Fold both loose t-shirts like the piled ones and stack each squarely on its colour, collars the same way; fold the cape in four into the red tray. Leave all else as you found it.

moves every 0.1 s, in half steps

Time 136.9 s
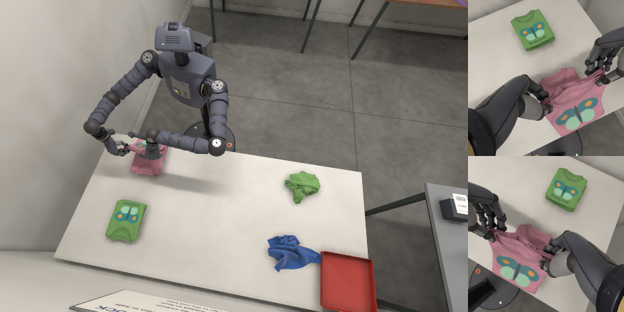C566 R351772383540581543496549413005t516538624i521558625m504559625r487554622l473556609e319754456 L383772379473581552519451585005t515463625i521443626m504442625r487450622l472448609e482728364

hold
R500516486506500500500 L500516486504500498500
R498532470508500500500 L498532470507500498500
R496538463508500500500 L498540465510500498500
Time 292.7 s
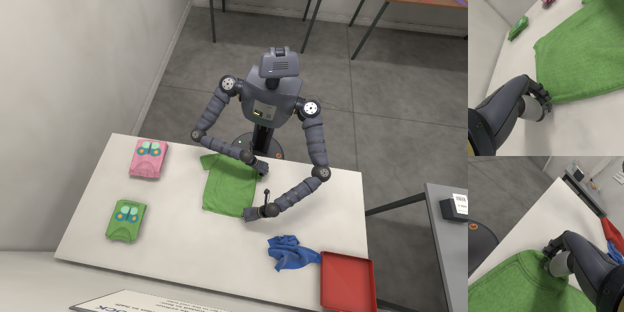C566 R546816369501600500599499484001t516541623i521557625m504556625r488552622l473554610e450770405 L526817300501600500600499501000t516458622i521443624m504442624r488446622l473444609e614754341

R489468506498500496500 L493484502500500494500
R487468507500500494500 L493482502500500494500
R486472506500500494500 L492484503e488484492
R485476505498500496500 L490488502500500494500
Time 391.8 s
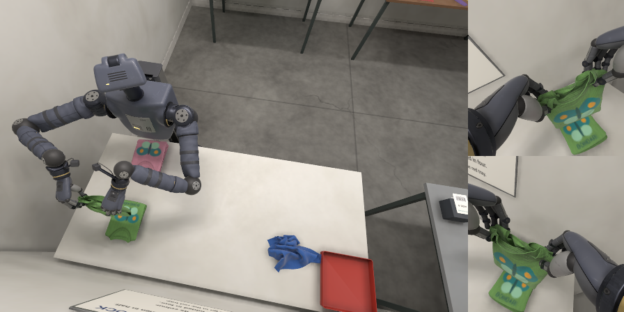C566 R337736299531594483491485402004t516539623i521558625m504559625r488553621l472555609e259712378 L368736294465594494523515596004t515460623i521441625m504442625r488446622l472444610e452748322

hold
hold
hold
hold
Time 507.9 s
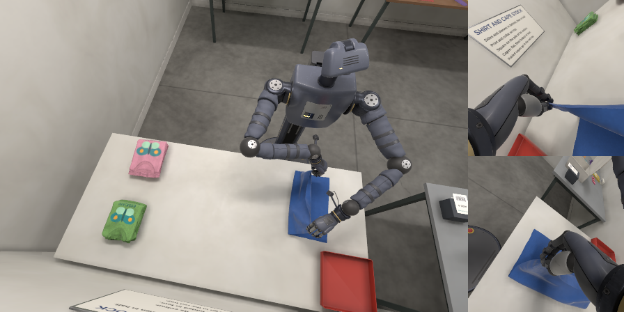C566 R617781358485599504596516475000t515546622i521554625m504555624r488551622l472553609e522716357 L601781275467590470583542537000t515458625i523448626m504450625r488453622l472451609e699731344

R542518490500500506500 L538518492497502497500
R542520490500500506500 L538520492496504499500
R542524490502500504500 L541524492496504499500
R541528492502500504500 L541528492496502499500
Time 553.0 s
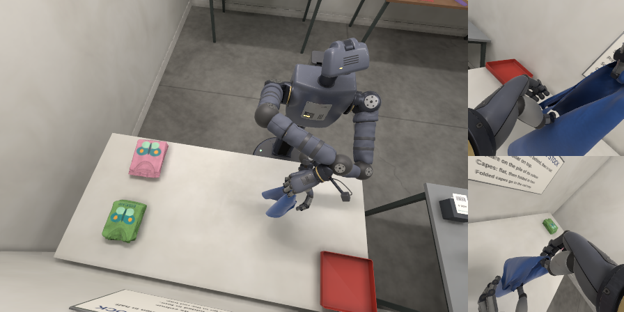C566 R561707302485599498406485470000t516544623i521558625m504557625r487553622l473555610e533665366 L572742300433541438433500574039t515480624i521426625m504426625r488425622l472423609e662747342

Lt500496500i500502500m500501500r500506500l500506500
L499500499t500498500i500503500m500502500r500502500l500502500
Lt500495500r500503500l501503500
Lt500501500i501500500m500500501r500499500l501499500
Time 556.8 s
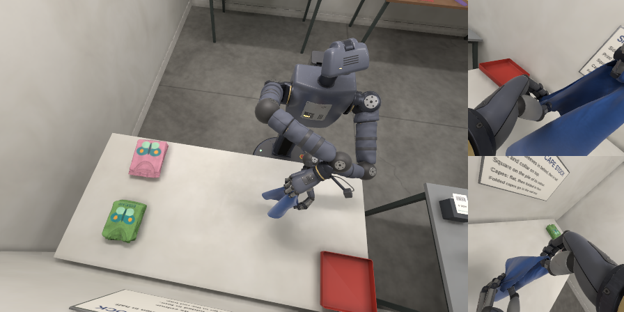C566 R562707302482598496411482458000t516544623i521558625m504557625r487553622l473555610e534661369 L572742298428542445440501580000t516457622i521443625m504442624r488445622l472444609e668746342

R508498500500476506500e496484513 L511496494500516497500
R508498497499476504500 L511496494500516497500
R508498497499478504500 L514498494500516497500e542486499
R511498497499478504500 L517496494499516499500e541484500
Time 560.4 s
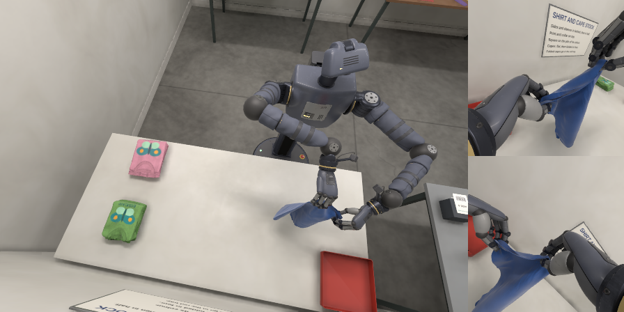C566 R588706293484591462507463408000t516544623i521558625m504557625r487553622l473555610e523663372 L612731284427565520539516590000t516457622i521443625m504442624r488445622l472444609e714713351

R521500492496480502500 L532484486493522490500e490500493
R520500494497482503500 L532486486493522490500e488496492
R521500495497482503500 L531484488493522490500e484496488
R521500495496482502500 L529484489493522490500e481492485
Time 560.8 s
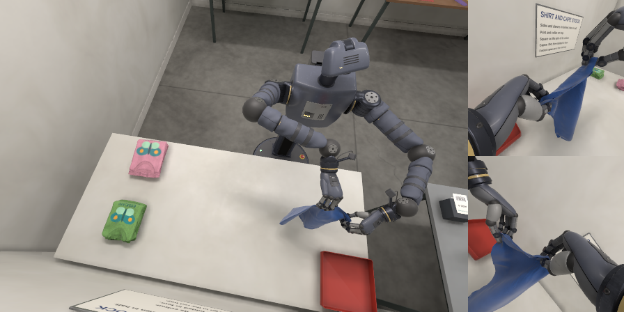C566 R593706291488590458521461410000t516544623i521558625m504557625r487553622l473555610e522664371 L619728281436572528555517582000t516457622i521443625m504442624r488445622l472444609e712713349

R520498494 L527482489488514489500
R518500495 L524484492481504488500
R518500495500500500500 L524484495478500488500
R520500497 L525482496478500488500
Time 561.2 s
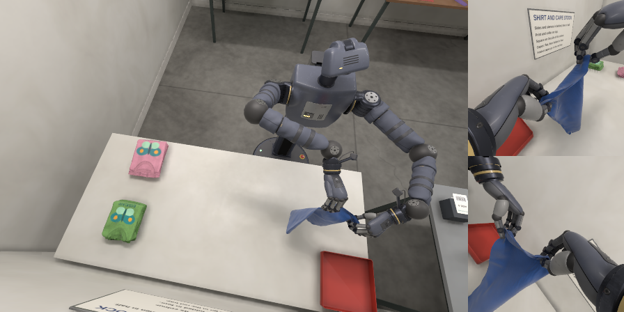C566 R597706290490589456525460412000t516544623i521558625m504557625r487553622l473555610e524665370 L625724279444580523562522576000t516457622i521443625m504442624r488445622l472444609e712710349

R520500497 L527482495480500486500
R515500495 L524482495480500486500
R515500495e518494498 L523482496478500488500
R517500497 L521480498478500488500
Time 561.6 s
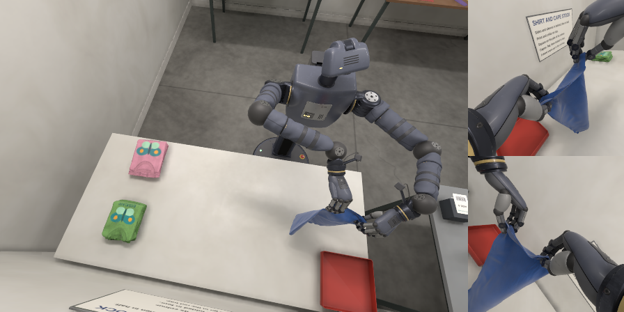C566 R601706289490589456525460412000t516544623i521558625m504557625r487553622l473555610e528664368 L630721277452587510564527572000t516457622i521443625m504442624r488445622l472444609e715707351

R517500497 L523480499478500488500
R517500497 L524482498478500488500
R517502497 L521482498478500488500
R515500495 L518480498478500488500
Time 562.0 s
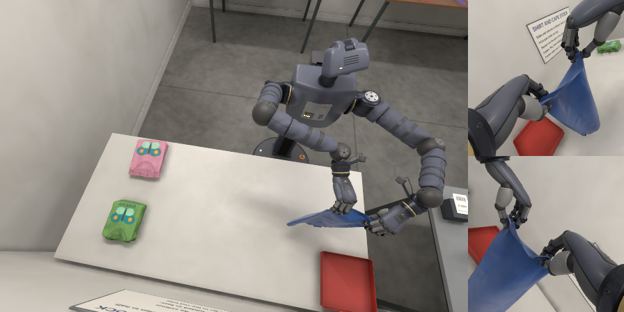C566 R605706288489589456525460412000t516544623i521558625m504557625r487553622l473555610e531665367 L636717276460592495567533567000t516457622i521443625m504442624r488445622l472444609e718705354

R517500497 L520480499480500486500
R516500498 L520480499480500486500
R516502498 L518480501478500488500
R516502498 L518480501478500488500
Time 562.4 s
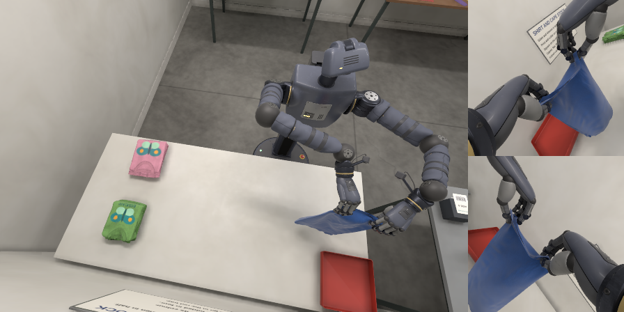C566 R608707287489589456525460412000t516544623i521558625m504557625r487553622l473555610e534665366 L640713275469593480570536562000t516457622i521443625m504442624r488445622l472444609e721703356

R514502497 L517478499478500488500e515486517
R514502497 L517480499478500488500
R514502497 L516480501478500488500
R513500498 L514482502480500486500
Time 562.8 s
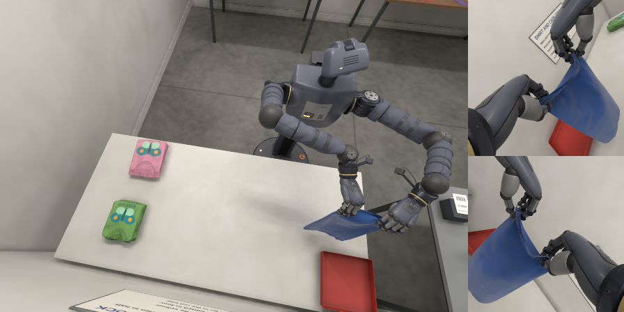C566 R612707286489589456525460412000t516544623i521558625m504557625r487553622l473555610e538666365 L644709275478591465573539555000t516457622i521443625m504442624r488445622l472444609e723701359

R508500500 L510488501
L503496500497500497500
hold
L499500501
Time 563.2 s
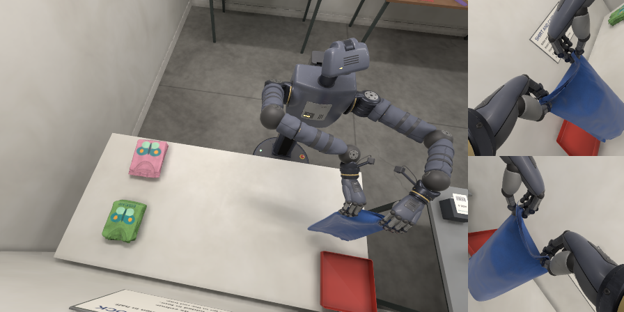C566 R613707286489589456525460412000t516544623i521558625m504557625r487553622l473555610e539666364 L646707275481590460575539553000t516457622i521443625m504442624r488445622l472444609e724700360

hold
hold
hold
hold
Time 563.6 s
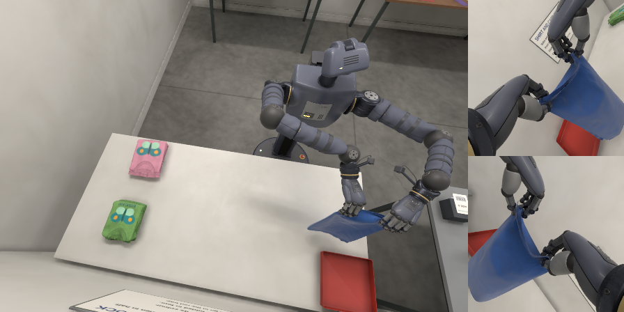C566 R613707286489589456525460412000t516544623i521558625m504557625r487553622l473555610e539666364 L646707275481590460575539553000t516457622i521443625m504442624r488445622l472444609e724700360

hold
hold
hold
hold
B503500501
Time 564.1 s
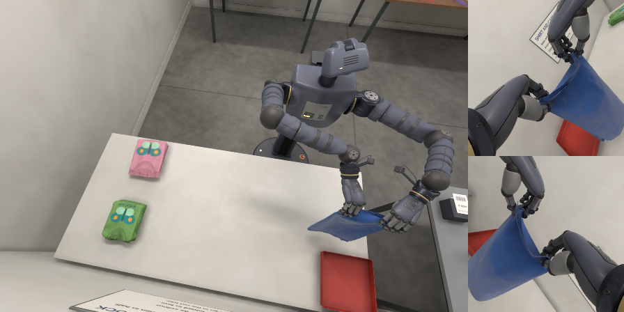C566 R613707286489589456525460412000t516544623i521558625m504557625r487553622l473555610e539666364 L646707275481590460575539554000t516457622i521443625m504442624r488445622l472444609e724700360

B513500505
B526500512
L498504490500500500500 B538501518
B548501522
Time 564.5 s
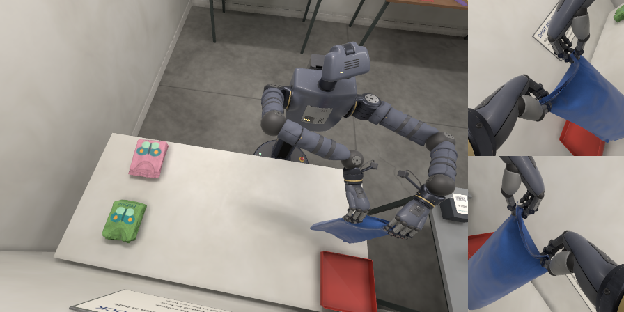C566 R616706278491589455528459413000t516544623i521558625m504557625r487553622l473555610e540666352 L649706267483590459573539556000t516457622i521443625m504442624r488445622l472444609e725700354

L503506491 B556501524
B560501526
B560502527
B558501526
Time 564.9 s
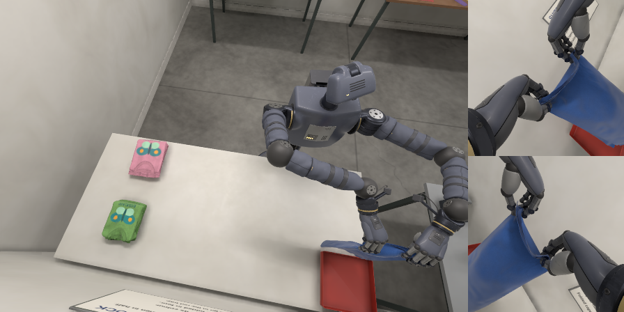C566 R626707252494589455534460415000t516544623i521558625m504557625r487553622l473555610e544666322 L660707245486590458569539561000t516457622i521443625m504442624r488445622l472444609e729701338

R503498503 B552501522
B543501519
R497498506 B531501515
L497494509 B518500507
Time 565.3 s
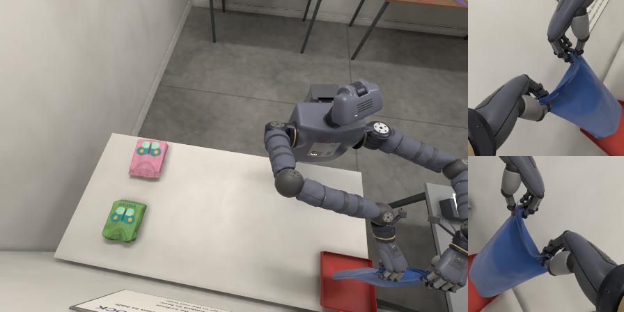C566 R635708234497589455539460417000t516544623i521557625m504557625r487553622l473555610e548666300 L669708228488590458565539565000t516457622i521443625m504442624r488445622l472444609e732701327

hold
hold
hold
R500498500
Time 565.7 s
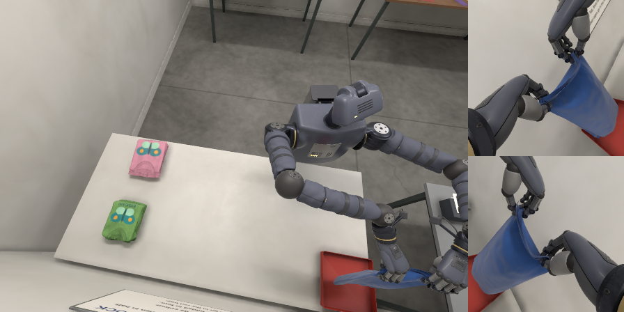C566 R635707234497589455539459418000t516544623i521557625m504557625r487553622l473555610e548666298 L669706228488590457565539565000t516457622i521443625m504442624r488445622l472444609e732700325

hold
hold
hold
hold
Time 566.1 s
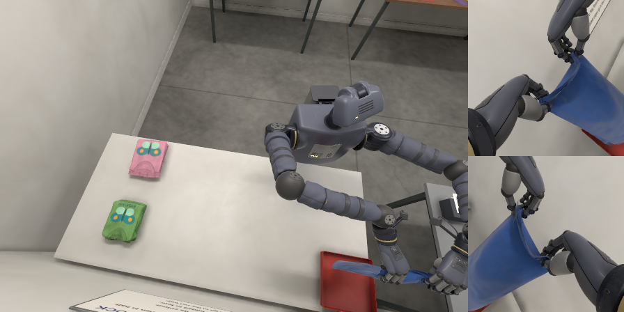C566 R635707233497589455539460417000t516544623i521557625m504557625r487553622l473555610e549666298 L669707227488590457565539565000t516457622i521443625m504442624r488445622l472444609e732700325

hold
hold
hold
hold
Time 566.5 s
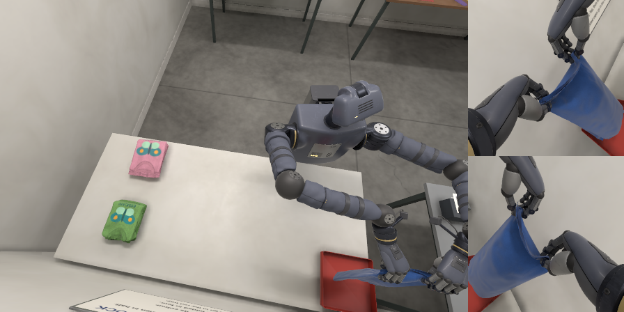C566 R635707233497589455539460417000t516544623i521557625m504557625r487553622l473555610e549666298 L669707228488590457565539565000t516457622i521443625m504442624r488445622l472444609e732700325

hold
hold
hold
hold
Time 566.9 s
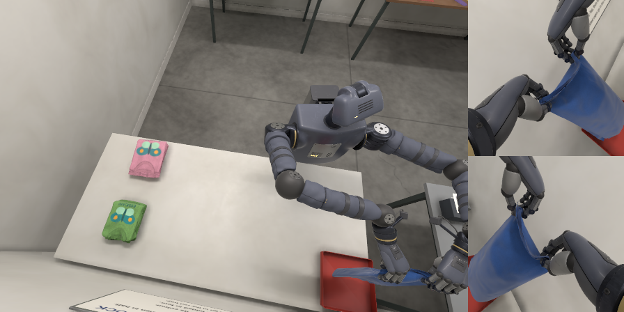C566 R635707234497589455539460418000t516544623i521557625m504557625r487553622l473555610e549666298 L669707228488590457565539565000t516457622i521443625m504442624r488445622l472444609e732700325

hold
hold
hold
hold
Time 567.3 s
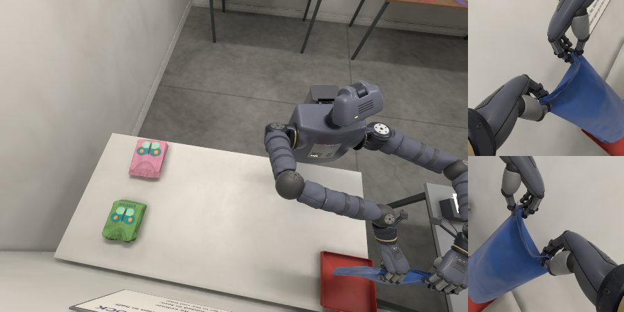C566 R635707233497589455539460417000t516544623i521557625m504557625r487553622l473555610e549666298 L669707228488590457565539565000t516457622i521443625m504442624r488445622l472444609e732700325

hold
hold
hold
R500506508500502497500 L500506508501498501500
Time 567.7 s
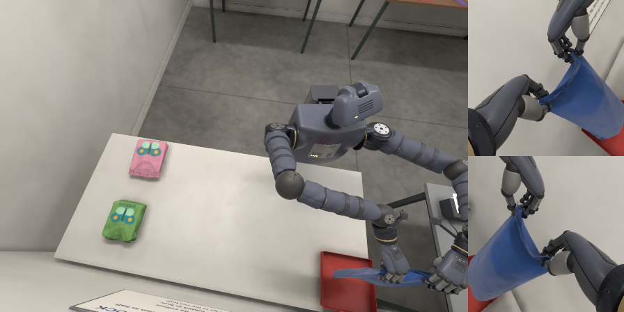C566 R635707233497589455539460417000t516544623i521557625m504557625r487553622l473555610e549666298 L669707228488590457565539565000t516457622i521443625m504442624r488445622l472444609e732700325

R502514516501504496500 L502514516503494506500
R505516518503506494500 L503518520503494506500
R505516518503506494500 L505518518503494506500
R503518517503506494500 L505518515504494504500
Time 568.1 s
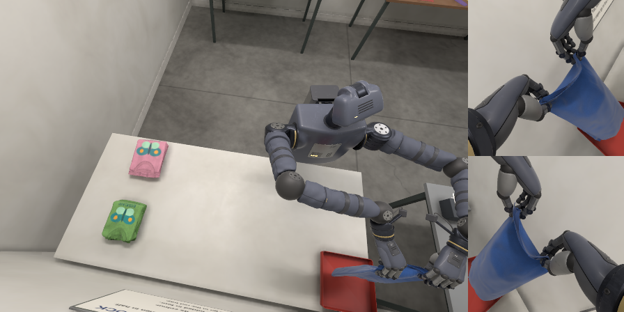C566 R636710237499590456535459416000t516544623i521557625m504557625r487553622l473555610e549667297 L670710231487590459560540569000t516457622i521443625m504442624r488445622l472444609e735702329

R502518516503506494500 L503518514504494504500
R502518513503506494500 L502518513503494506500
R502520513503506494500 L502520513503494506500
R502520513503506494500 L503520511504494504500
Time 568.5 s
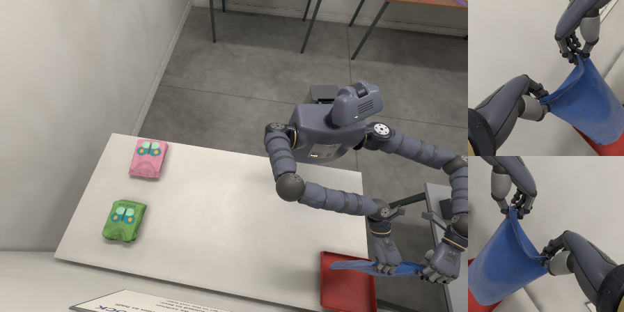C566 R636715240501591458529459413000t516544623i521557625m504557625r487553622l473555610e549668297 L671715234485591460556541573000t516457622i521443625m504442624r488445622l472444609e737703332

R502518510503506494500 L502518510504494504500
R502518507501504496500 L500518508503496503500
R500520506503504497500e506502500 L499520507503496503500
R499520507 L500520506
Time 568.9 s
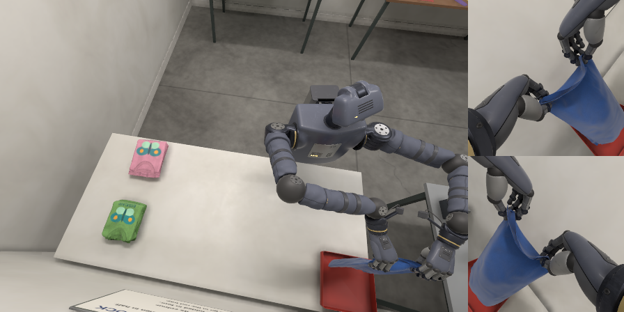C566 R637719242503591459524460412000t516544623i521557625m504557625r487553622l473555610e550670296 L671719236484591462552540576000t516457622i521443625m504442624r488445622l472444609e738705334

R500520508501504499500 L502520507503496500500
R500522506501504499500 L502520507503496500500
R500522506501504499500 L500522506
R500522503503502497500 L500522503503498503500
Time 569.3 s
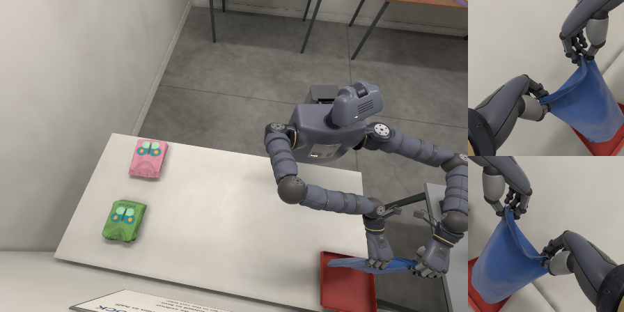C566 R637723243503592460521461411000t516544623i521557625m504557625r487553622l473555610e551671295 L671723237485592463550539577000t516457622i521443625m504442624r488445622l472444609e738706335

R500522503504502498500 L500522503503496503500
R499522499501502499500 L499522499
R498522496 L498522496
R498522490497500500500 L498522490497500500500
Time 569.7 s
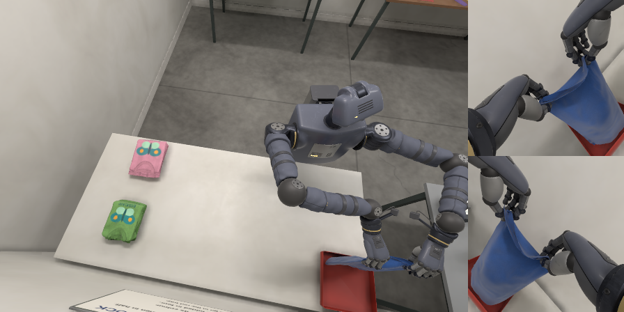C566 R637728243503592461520462410000t516544623i521557625m504557625r487553622l473555610e552674294 L671728237484592464548539579000t516457622i521443625m504442624r488445622l472444609e738708336

R498524487496500502500 L498524487
R498524484e507508496 L497524486e497500492
R497522483 L497522483497500500500
R495520482497500500500 L495520482
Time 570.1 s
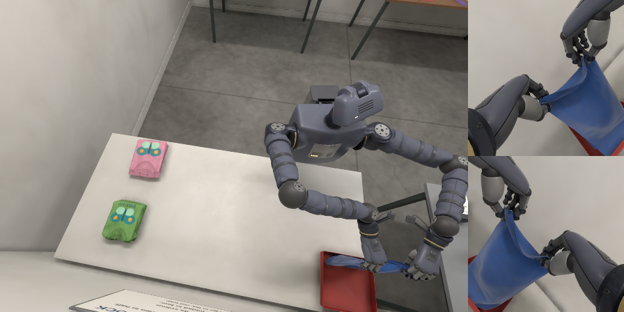C566 R637733240503592460520460411000t516544623i521557625m504557625r487553622l473555610e553676292 L671733234484591462548540578000t516457622i521443625m504442624r488445622l472444609e738708334

R495522482 L497524483497500500500
R497522483497500500500 L497522483
R495520485497500500500 L498522484497500500500
R497520486497500500500 L498518484
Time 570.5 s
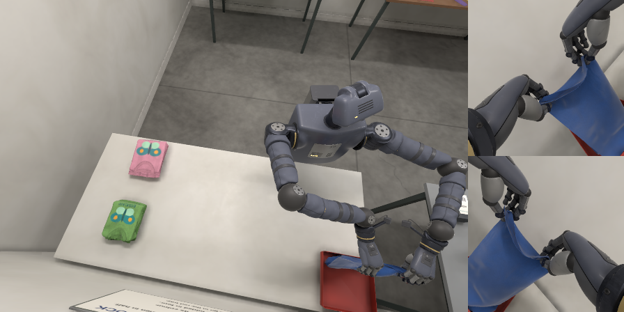C566 R636738236503591458521458411000t516544623i521557625m504557625r487553622l473555610e553680291 L670738230484591461548542577000t516457622i521443625m504442624r488445622l472444609e737710332

R497520483497500500500 L497518483497500500500
R497518483497500500500 L494518483497500500500
R497518483497500500500 L497518483497500500500
R497520483496500502500e507508498 L497518483497500500500
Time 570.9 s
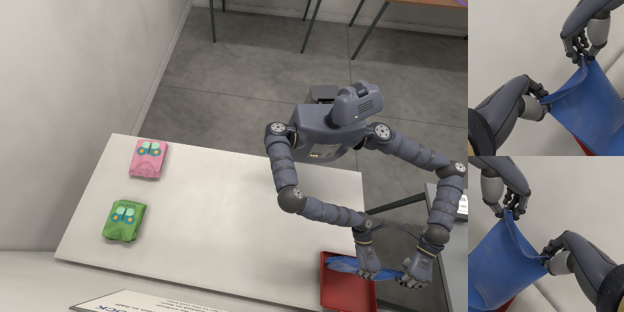C566 R635742232502590456521457412000t516544623i521557625m504557625r487553622l473555610e553683290 L669742226484590459548543576000t516457622i521443625m504442624r488445622l472444609e735712329

R497518483 L497518483496500502500
R498516482497500500500 L498518482
R497516483497500500500 L498518482497500500500
R495518482 L495518482497500500500
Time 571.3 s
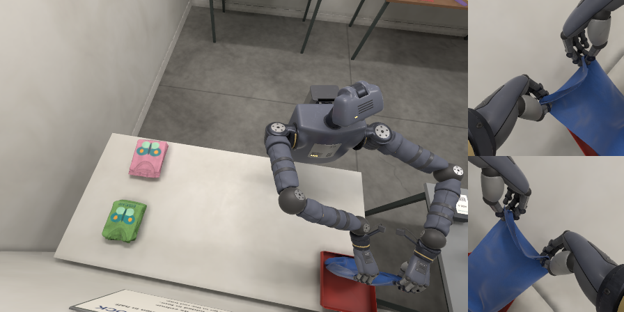C566 R634746228502589454521455413000t515544623i521557625m504557625r487553622l473555610e554686289 L669746222483589457548545575000t516457622i521443625m504442624r488445622l472444609e733714327

R497518480497500500500 L495516482
R497516480 L497516480497500500500
R497516480497500500500 L497516480497500500500
R495516479 L497516480497500500500
